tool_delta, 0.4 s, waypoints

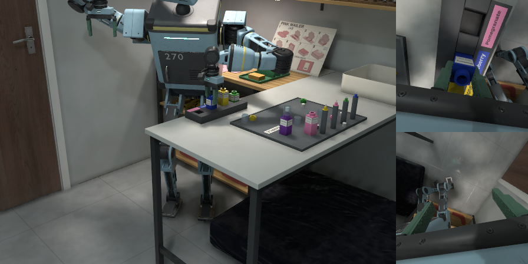R -449 398 2092, 0 100 0, -99 0 16, 110. L 63 663 1905, 1 100 0, -67 0 74, 35. Base. Camera 736, 0 40 92, 100 0 0

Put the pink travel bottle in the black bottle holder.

R500500500 L500500502500500500514 B500500500
